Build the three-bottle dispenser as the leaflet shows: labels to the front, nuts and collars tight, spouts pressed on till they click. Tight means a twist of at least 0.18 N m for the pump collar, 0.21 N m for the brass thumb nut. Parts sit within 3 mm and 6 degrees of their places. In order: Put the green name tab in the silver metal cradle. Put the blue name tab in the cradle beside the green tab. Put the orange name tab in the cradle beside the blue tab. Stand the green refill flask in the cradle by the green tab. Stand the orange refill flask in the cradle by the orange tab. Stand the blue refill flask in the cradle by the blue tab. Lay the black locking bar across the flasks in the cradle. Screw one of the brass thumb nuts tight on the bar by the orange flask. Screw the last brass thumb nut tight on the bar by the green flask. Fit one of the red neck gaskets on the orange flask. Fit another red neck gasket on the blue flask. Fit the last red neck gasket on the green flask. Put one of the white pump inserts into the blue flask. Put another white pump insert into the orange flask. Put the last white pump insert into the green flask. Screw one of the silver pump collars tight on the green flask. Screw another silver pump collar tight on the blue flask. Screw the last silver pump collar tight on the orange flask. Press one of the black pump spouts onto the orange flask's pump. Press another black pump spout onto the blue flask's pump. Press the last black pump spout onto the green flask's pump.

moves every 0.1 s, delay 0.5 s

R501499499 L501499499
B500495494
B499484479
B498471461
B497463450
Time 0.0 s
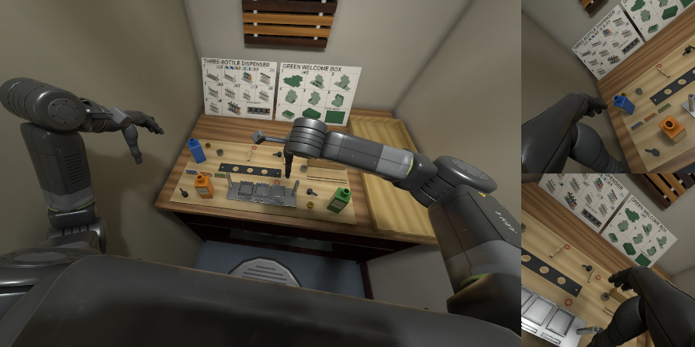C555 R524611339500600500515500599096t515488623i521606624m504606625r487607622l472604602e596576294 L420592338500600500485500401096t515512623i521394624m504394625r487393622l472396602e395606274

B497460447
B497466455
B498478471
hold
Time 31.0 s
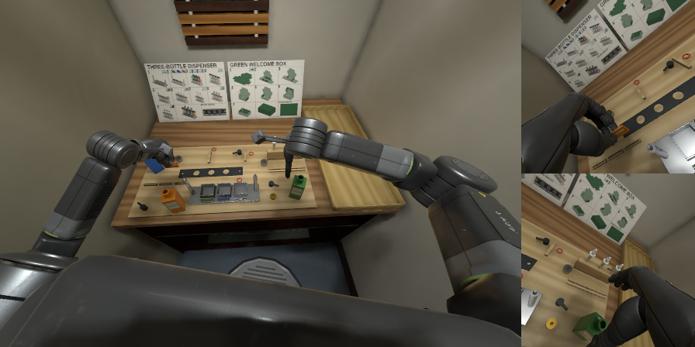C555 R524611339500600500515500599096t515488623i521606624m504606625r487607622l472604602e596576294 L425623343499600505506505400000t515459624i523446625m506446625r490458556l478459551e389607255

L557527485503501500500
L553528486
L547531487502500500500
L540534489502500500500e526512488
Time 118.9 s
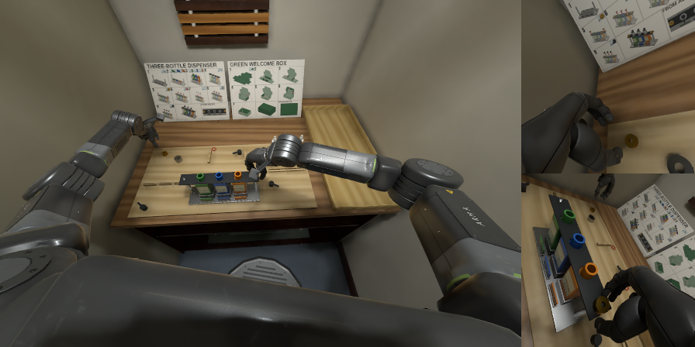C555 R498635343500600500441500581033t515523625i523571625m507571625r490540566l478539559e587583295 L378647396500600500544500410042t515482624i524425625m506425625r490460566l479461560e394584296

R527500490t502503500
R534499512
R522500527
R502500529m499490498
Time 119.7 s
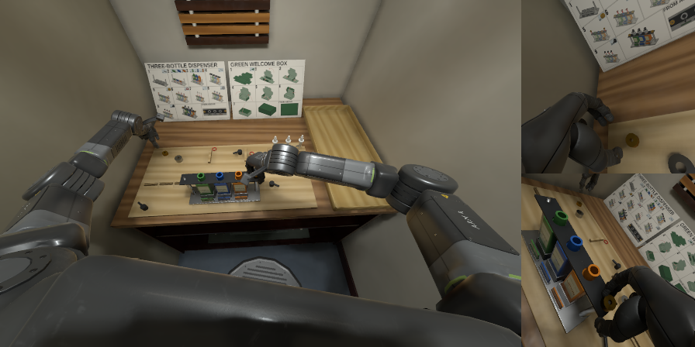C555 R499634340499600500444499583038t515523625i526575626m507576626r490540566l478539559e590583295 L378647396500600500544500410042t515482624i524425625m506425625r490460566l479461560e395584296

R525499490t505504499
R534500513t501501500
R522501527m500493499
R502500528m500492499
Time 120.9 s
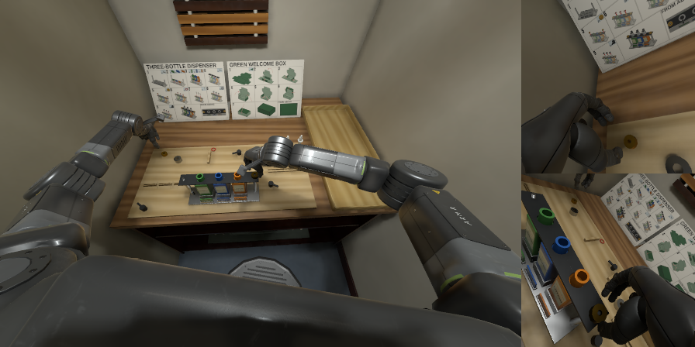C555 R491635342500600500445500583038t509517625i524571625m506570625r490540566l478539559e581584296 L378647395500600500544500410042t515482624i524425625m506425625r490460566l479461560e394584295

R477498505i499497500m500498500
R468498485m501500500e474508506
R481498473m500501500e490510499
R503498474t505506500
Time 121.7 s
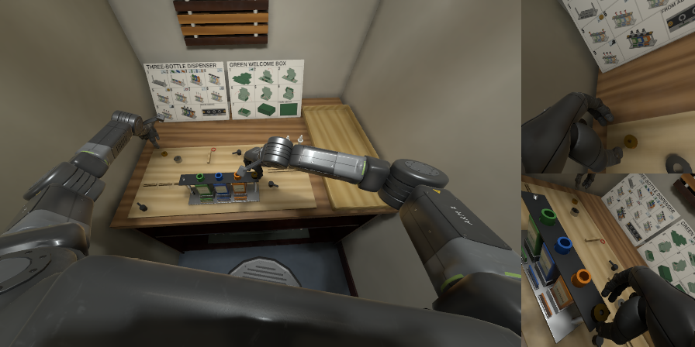C555 R491635341500600500445500583036t513520625i524571625m507570625r490540566l478539559e581584296 L378647395500600500544500410042t515482624i524425625m506425625r490460566l479461560e394584296

R488500501500477500500i498494499
R493499499500477500500m500499500
R499499499500485500500i500498500m500501500
R500499499i501500500m500502500
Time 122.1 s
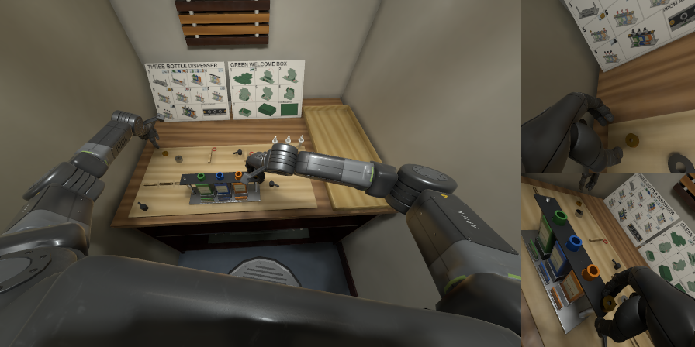C555 R499635340500600500443499582037t515523625i525576626m506574626r490540566l478539559e590582294 L378647396500600500544500410042t515482624i524425625m506425625r490460566l479461560e395584296

hold
Ri500502500
Ri500501500
hold
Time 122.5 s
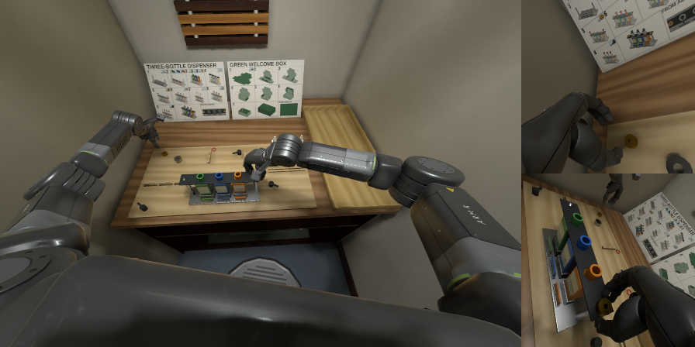C555 R496635341500600500421500562031t515523625i523570625m506569625r490540566l478539559e588578297 L378647396500600500544500410042t515482624i524425625m506425625r490460566l479461560e394584296

hold
R501499498
hold
R501500498
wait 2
R507499502500519500500
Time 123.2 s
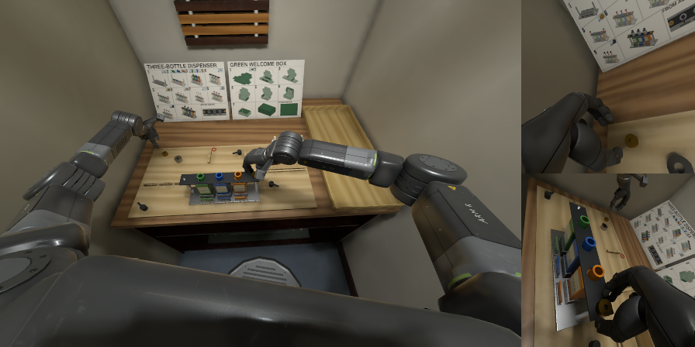C555 R496635341500600500420500560033t515523625i524571625m506571625r490540566l478539559e588578297 L378647396500600500544500410042t515482624i524425625m506425625r490460566l479461560e394584296

R511498507500535500500e495515496
R508498513500529500500
R498498515501513500500
R482498502501503500500
R472499483
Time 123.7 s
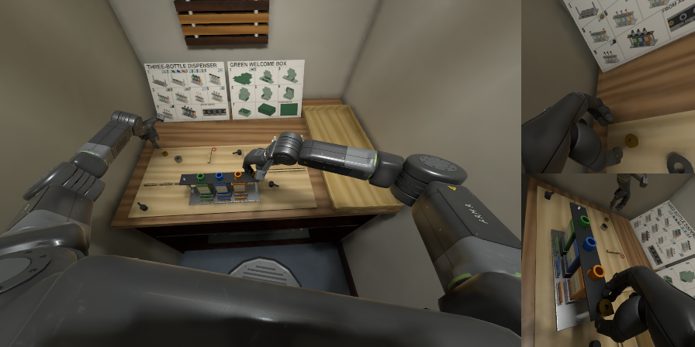C555 R496635341500600500421500562033t515523625i524571625m506571625r490540566l478539559e588579296 L378647396500600500544500410042t515482624i524425625m506425625r490460566l479461560e394584296

R484499469
R503498465
R525499485t508505500
R534499510t502501500
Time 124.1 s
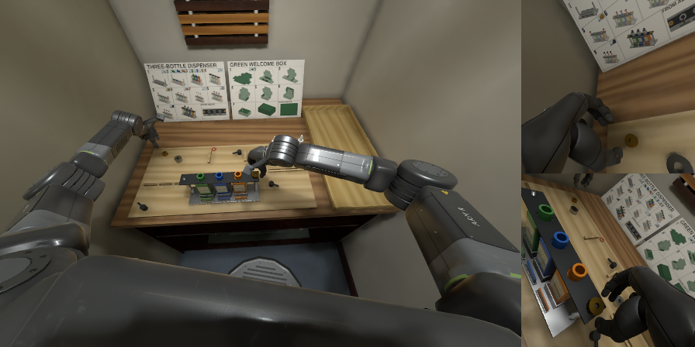C555 R497635346500600500445500584033t515523625i524570625m506571625r490540566l478539559e583582297 L378647396500600500544500410042t515482624i524425625m506425625r490460566l479461560e394584296

R521501528m499491498
R501501532t499500500m499488498
R477499512i497494499m500496499
R467498486i499499500m499500500
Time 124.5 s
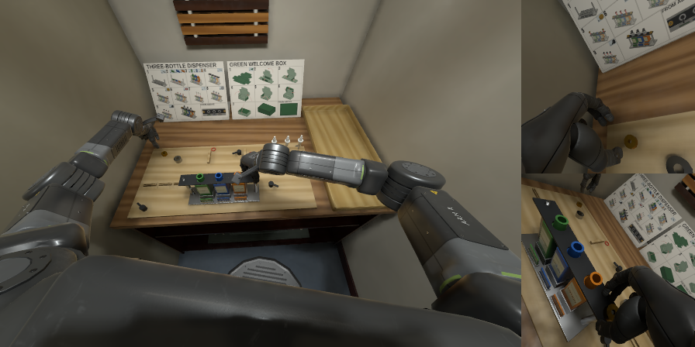C555 R494634336500600501445499584036t514522625i524571625m507576626r490540566l478539559e587583295 L378647395500600500544500410042t515482624i524425625m506425625r490460566l479461560e394584295

R482498469m500501500
R503498465t509504500m500501500e512509491
R527499487t507504499
R534499511t502501500
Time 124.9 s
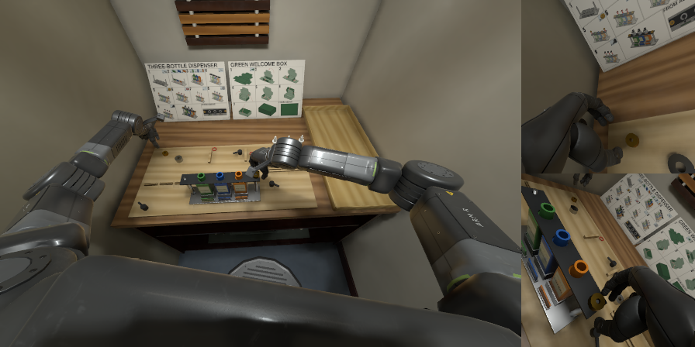C555 R498635346500600500445500584032t515523625i524571625m506570625r490540566l478539559e584581297 L378647396500600500544500410042t515482624i524425625m506425625r490460566l479461560e394584296

R521501528m499491498
R501501532m499488498
R477499511i498495499m500496499
R467498487i500499500m500500501
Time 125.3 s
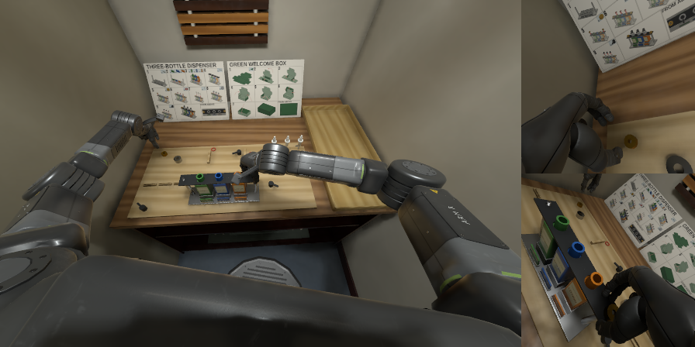C555 R494635336500600501445499583035t513523624i523571625m507576626r490540566l478539559e587584295 L378647395501600500544500410042t515482624i524425625m506425625r490460566l479461560e394584296

R482498470
R501498466t509504500m500502500
R525499488t508505500
R534500512t502501500
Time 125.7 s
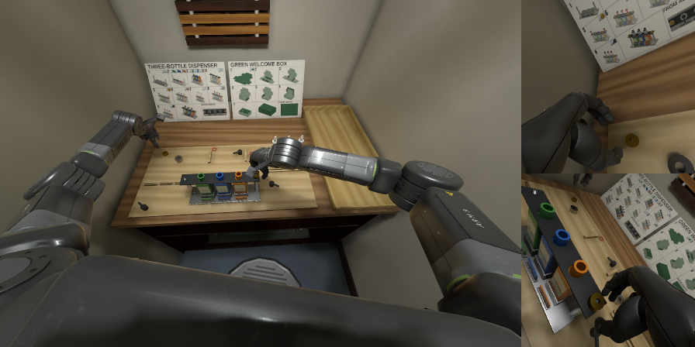C555 R498635346500600500445500583032t515523624i523571625m506569625r490540566l478539559e584581297 L378647396500600500544500410042t515482624i524425625m506425625r490460566l479461560e394584296

R522500527m499493499
R502501529m499490498
R477499508m500497499
R468498485m500501500
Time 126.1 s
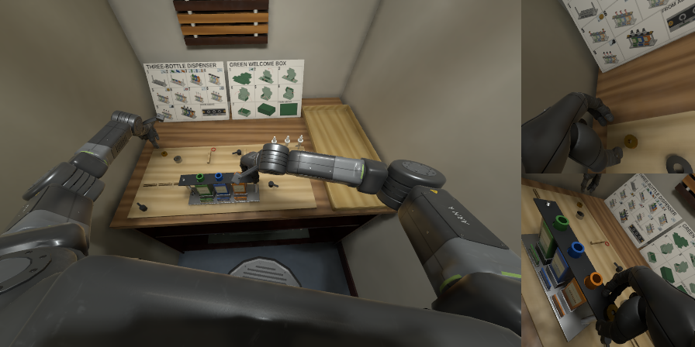C555 R494635337500600501445499583035t514523624i524571625m507574626r490540566l478539559e586583295 L378647395501600500544500410042t515482624i524425625m506425625r490460566l479461560e394584296

R481498470m500501501e491510499
R501498468t509504500
R525499488t505504500
R534499511500498500500t501501500
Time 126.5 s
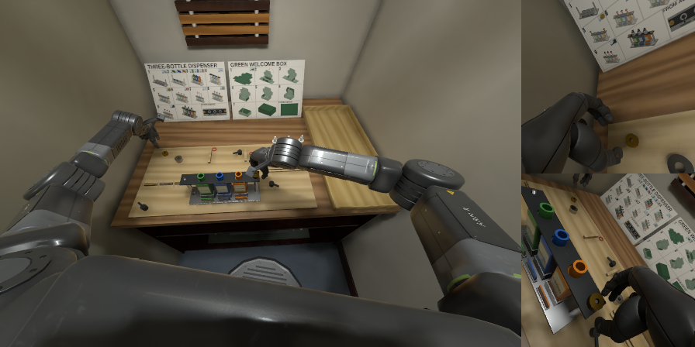C555 R498635346500600500445500584032t515523624i524571625m506570625r490540566l478539559e584581297 L378647396500600500544500410042t515482624i524425625m506425625r490460566l479461560e394584296

R518501516499491500500m499493498
R497501510500483499500m499490497
R489500502500477500500i498494499m500497499
R493500499500477500500i499496499
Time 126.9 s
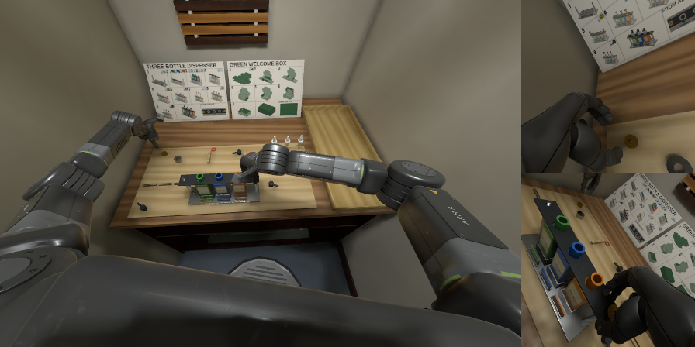C555 R494635336500600501445499583035t514523624i524571625m507574626r490540566l478539559e587583295 L378647395501600500544500410042t515482624i524425625m506425625r490460566l479461560e394584296

R499499499500485500500m500501501
Ri500499500
Ri500501500m500501500
Rm500501500
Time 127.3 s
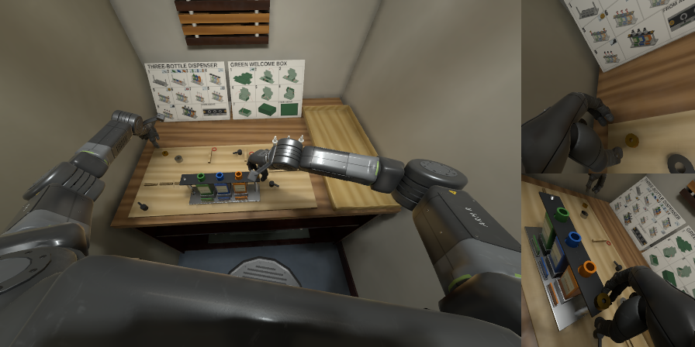C555 R497635341500600500431500573032t515523624i524571625m506570625r490540566l478539559e588579296 L378647396500600500544500410042t515482624i524425625m506425625r490460566l479461560e394584296

Ri501502501
R504499501500510500500
R509499504500529500500
R509499509500533500500
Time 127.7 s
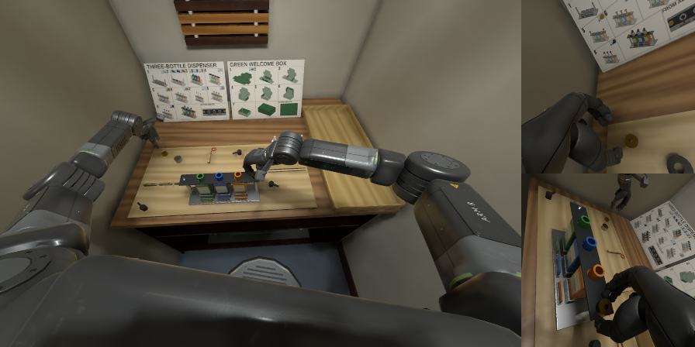C555 R496635341500600500420500560032t515523624i523569625m506570625r490540566l478539559e588576297 L378647396500600500544500410042t515482624i524425625m506425625r490460566l479461560e394584296

R503499515501520500500e489509501
R489499509
R474499493
R476498475
R493498463
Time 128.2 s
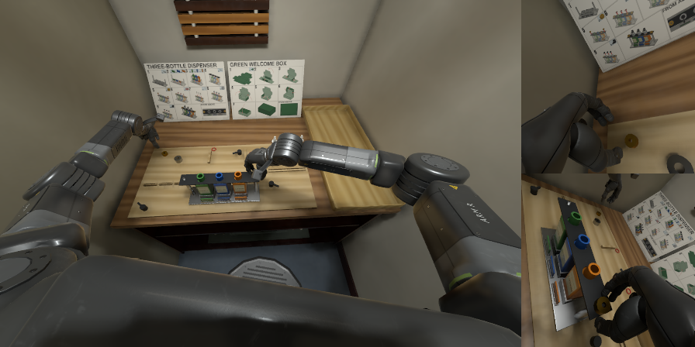C555 R498635342500600500437500577033t515523624i524571626m506571625r490540566l478539559e588579296 L378647396500600500544500410042t515482624i524425625m506425625r490460566l479461560e394584296

R514498472t510507500
R534499497t504503500i500496499
R530500520499500500500t501500500
R510501532m498488497
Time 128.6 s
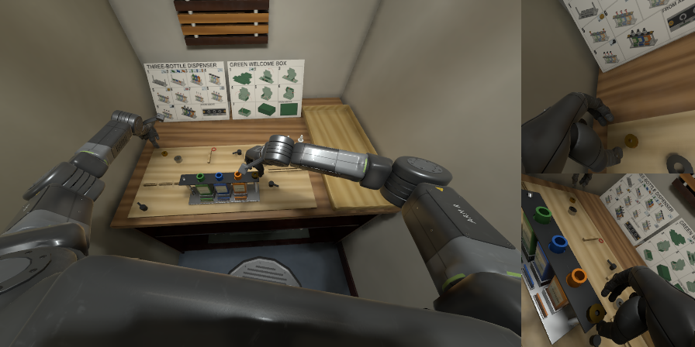C555 R493635344501600500446500584037t503519623i524571626m506571625r490540566l478539559e581581297 L378647395500600500544500410042t515482624i524425625m506425625r490460566l479461560e394584296

R490500525i497494499m499492498
R469499499i498497500m500499500
R474498477i499499500
R492498464e503510494
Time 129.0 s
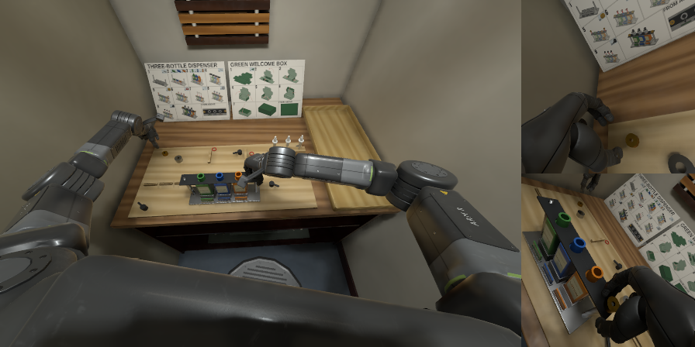C555 R499634338499600501444499583038t515524624i526574626m507580627r490540566l478539559e590581295 L378647396501600500544500410042t515482624i524425625m506425625r490460566l479461560e395584296

R514498473t510507500i501499500
R534499497t504503500
R530500521t501501500
R511501533m499489498
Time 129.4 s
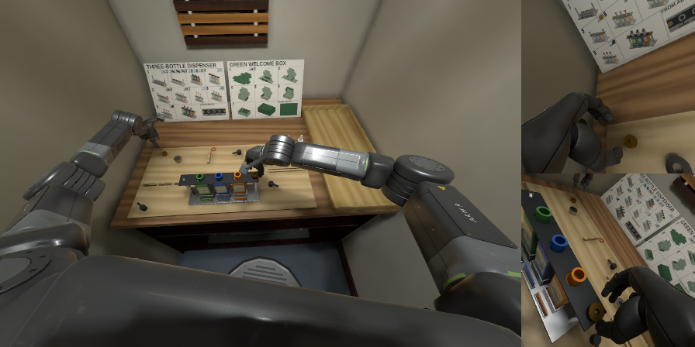C555 R493635344501600500445501584036t504519623i523570625m506570625r490540566l478539559e581580298 L378647395500600500544500410042t515482624i524425625m506425625r490460566l479461560e394584295

R491500526m499492498
R469499498i499498499m500499499
R473498477m500501500
R492498465i500501500
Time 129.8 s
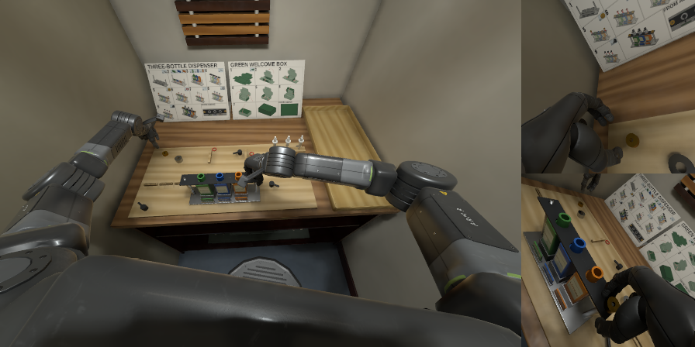C555 R498635338499600500444499583038t516523624i526573626m507581627r490540566l478539559e590581295 L378647396501600500544500410042t515482624i524425625m506425625r490460566l479461560e395584296

R513498474t512506501i500499500
R533499499
R530500520t500501500
R512501530t499500500m499491498
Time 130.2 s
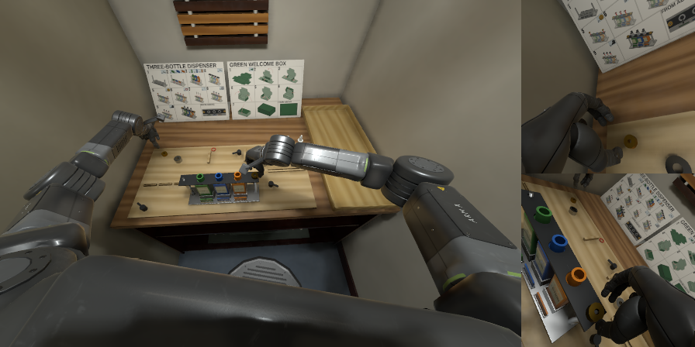C555 R493635344501600500445501584036t504519624i524570625m506570625r490540566l478539559e581581298 L378647395500600500544500410042t515482624i524425625m506425625r490460566l479461560e394584295

R490500521t499499500m500495499
R469499497i499498500m500499500
R473498477e482510503
R492498466t507503500
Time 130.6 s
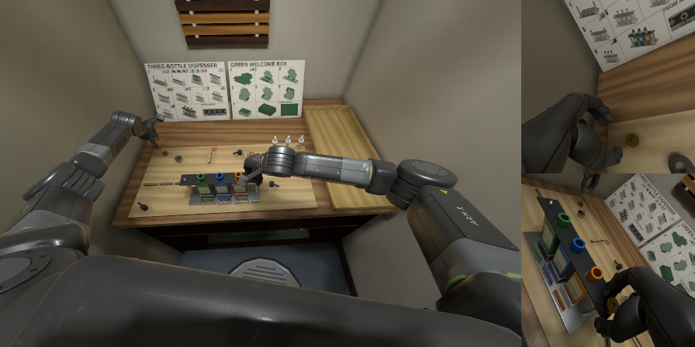C555 R498635339499600500444500583037t516524625i525574626m507578627r490540566l478539559e590580296 L378647396501600500544500410042t515482624i524425625m506425625r490460566l479461560e395584296

R514498476t510507500i501498499
R533499498t503503500i501495499
R527500514500495500500t500501500
R505501513500486500500t499499500m498490498
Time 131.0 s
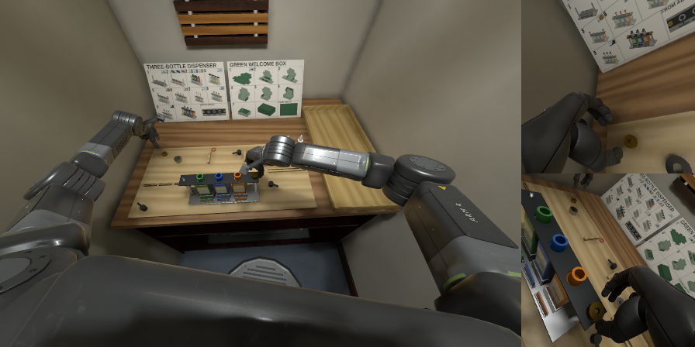C555 R493635344501600500445501584036t504519624i523570625m506570625r490540566l478539559e581581298 L378647395500600500544500410042t515482624i524425625m506425625r490460566l479461560e394584295

R494502509500480499500m499492498
R492500502500477500500i498495500m500498500
R497499499501481500500i500499500m500501500
R500499498501490500500
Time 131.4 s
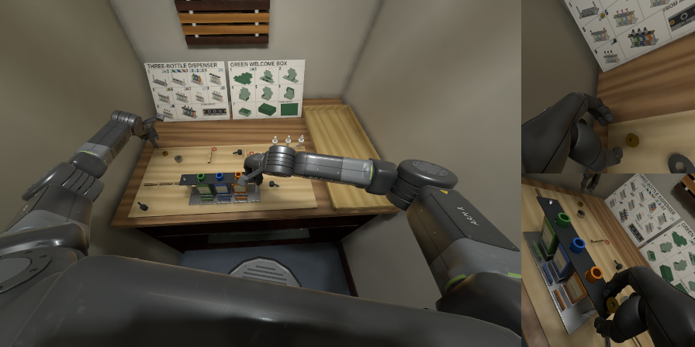C555 R498634338499600500444499583038t516524625i526574626m507579627r490540566l478539559e590580295 L378647396500600500544500410042t515482624i524425625m506425625r490460566l479461560e395584296

R500499498500497500500m500501500
R501499499i500501500
hold
Ri500502500
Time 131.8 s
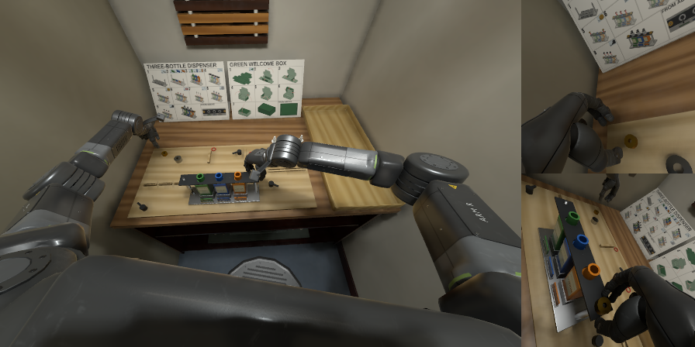C555 R496635341500600500423500564032t515523625i523569625m506569625r490540566l478539559e588576297 L378647396500600500544500410042t515482624i524425625m506425625r490460566l479461560e394584296

Ri500502501
R504499501500510500500
R509499504500529500500
R509499509500533500500
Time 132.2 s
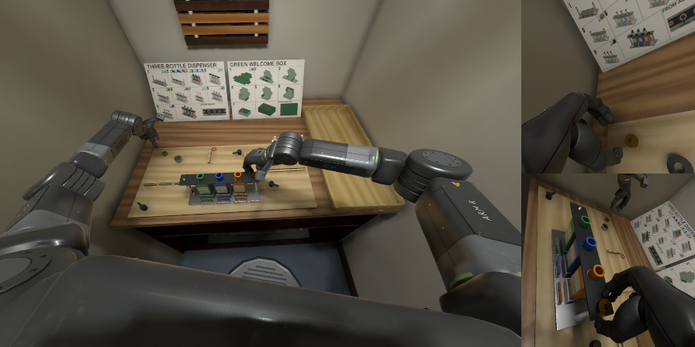C555 R496635341500600500420500560033t515523625i523570625m506570625r490540566l478539559e588575298 L378647396500600500544500410042t515482624i524425625m506425625r490460566l479461560e394584296

R503499515500520500500
R490499509
R474499492i500499499
R476499475
R493498463t508504500e504510494
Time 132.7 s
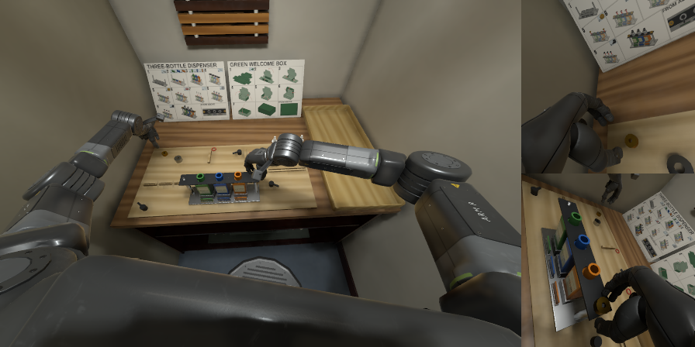C555 R498635342500600500437500577033t515523625i524571626m506570625r490540566l478539559e588578297 L378647396500600500544500410042t515482624i524425625m506425625r490460566l479461560e394584296

R515498472t510508500
R534499498t504503500
R530500521t501500500
R511501533m499488497
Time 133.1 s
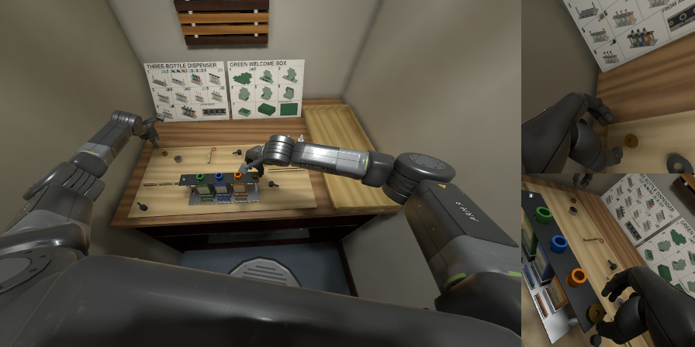C555 R493635344501600500445501584037t503519623i523571625m506571625r490540566l478539559e581579298 L378647395500600500544500410042t515482624i524425625m506425625r490460566l479461560e394584296

R490500525m500492498
R468499499m500499500
R473498476
R492498463
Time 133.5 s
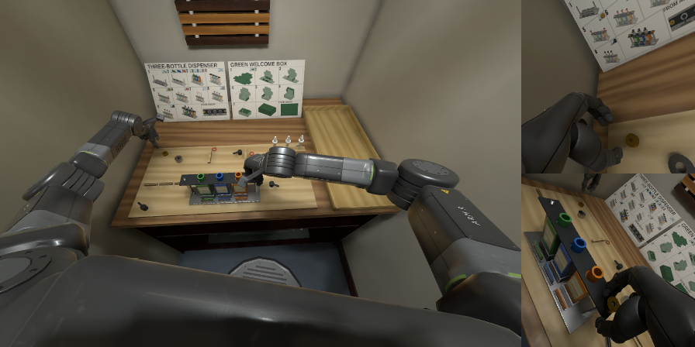C555 R498634338499600500444499583038t515524624i525574625m507580627r490540566l478539559e590580296 L378647396501600500544500410042t515482624i524425625m506425625r490460566l479461560e395584296

R514498472t512507500m500501500
R535499499t503503500
R530500521500501500500t500501500
R512501532t499499500m498489498
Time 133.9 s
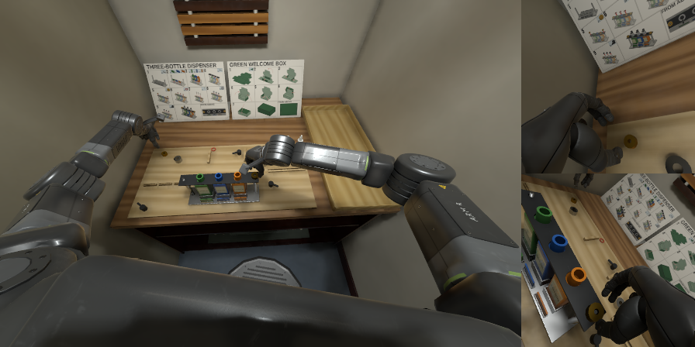C555 R493635344501600500445501584036t504519623i524571625m506569625r490540566l478539559e581580298 L378647395500600500544500410042t515482624i524425625m506425625r490460566l479461560e394584295

R491501524m499491498
R469498498i499497500m500498500
R472498477i500499500m500501500
R491498467t507503501
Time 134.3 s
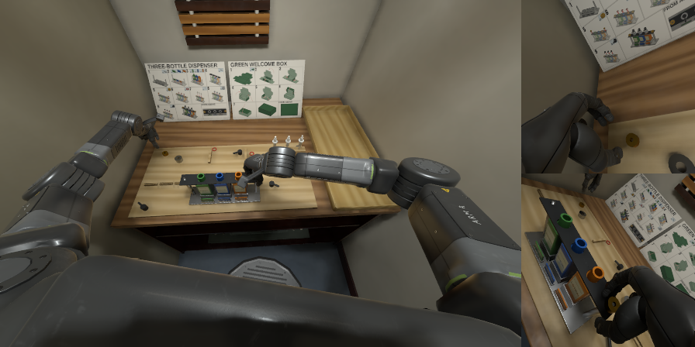C555 R498634338499600500444499583039t516524624i525574625m508581627r490540566l478539559e590579296 L378647396501600500544500410042t515482624i524425625m506425625r490460566l479461560e395584296

R515498477t508507500
R534499501t502502500i500499500e528499489
R530500521
R512501530m499490498
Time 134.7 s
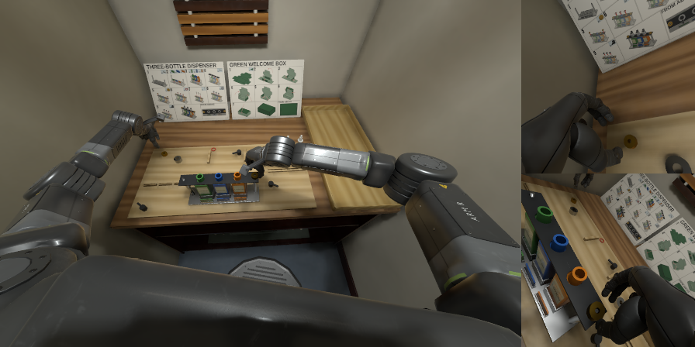C555 R493635343501600500445501584037t506518624i523570625m506569625r490540566l478539559e581579298 L378647395500600500544500410042t515482624i524425625m506425625r490460566l479461560e394584295

R490500522t499500500i498494499m500494499
R468498497m500499500
R475498484501495500500i500499500
R497498484500485501500t507503500i500501500
